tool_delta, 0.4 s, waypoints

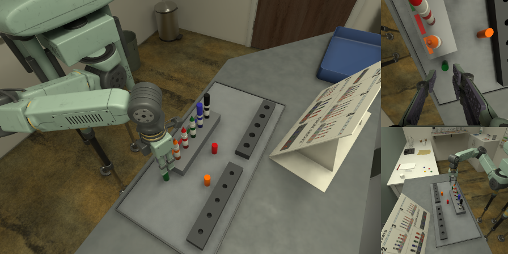R -115 597 347, 0 100 0, 65 1 -76, 34. Base. Camera 707, -4 78 62, 100 5 0

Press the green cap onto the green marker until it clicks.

R498501528499500527500 B500500500
